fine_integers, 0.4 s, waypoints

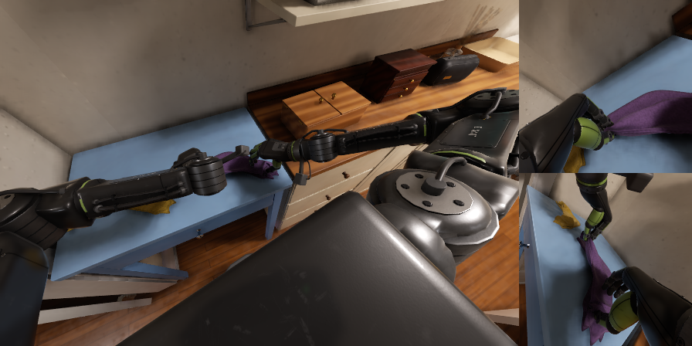R 366 -225 155, 26 18 -95, 77 55 31, 39, tips 15 22 123, 21 78 125, 4 74 125, -13 76 122, -29 77 110. L 430 -41 188, 21 4 -98, -97 -13 -22, 0, tips 15 -34 125, 22 -50 125, 4 -49 126, -13 -47 122, -28 -90 109. Base. Camera 80 -38 641, 46 -29 -84, -53 -85 0
36640,-22450,15513,13541,26349,4186,3948,1487,2153,12348,2123,7826,12532,385,7376,12529,-1274,7573,12206,-2901,7681,11021,43034,-4087,18793,-22287,19529,-2042,31,1453,-3419,12544,2211,-4966,12547,429,-4934,12617,-1251,-4731,12202,-2799,-9026,10889,0,0,0

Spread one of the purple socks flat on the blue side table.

37043,-22203,15531,13581,26340,4156,6127,1526,303,12267,2125,8034,12496,362,7975,12498,-1258,7904,12151,-2719,8185,10934,45116,-2558,18485,-22282,19527,-2050,0,1660,-5655,11765,1989,-3781,12079,402,-4334,12303,-1254,-4771,12201,-2763,-9039,10897,0,-3,-2
